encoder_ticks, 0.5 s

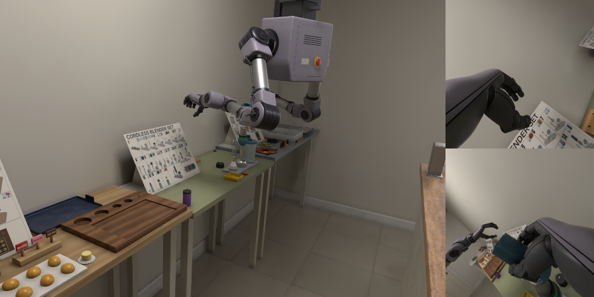R joints 6 16 99 99 -89 2, 389 -100 1111, -59 78 -22, 78 62 10, 44, tips 15 18 124, 23 77 125, 5 78 125, -12 43 55, -28 40 51. L joints -40 17 139 0 -19 5, 370 281 1144, 67 -2 -74, -72 22 -66, 40, tips 15 -19 124, 23 -74 125, 5 -75 125, -13 -75 122, -34 -75 109. Torso joints 648. Base. Camera -985 1235 1393, 73 -63 -26, -64 -77 6
2113,2224,3170,3172,1033,2071,44,15,18,124,23,77,125,5,78,125,-12,43,55,-28,40,51,1592,2243,3628,2049,1830,2109,40,15,-19,124,23,-74,125,5,-75,125,-13,-75,122,-34,-75,109,648,0,0,2048

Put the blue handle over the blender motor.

2094,2203,3110,3230,1045,2145,30,20,59,109,21,54,119,5,56,118,-12,43,56,-27,40,51,1592,2243,3628,2051,1829,2107,40,15,-19,124,23,-74,125,5,-74,125,-14,-75,122,-34,-75,110,648,0,0,2048
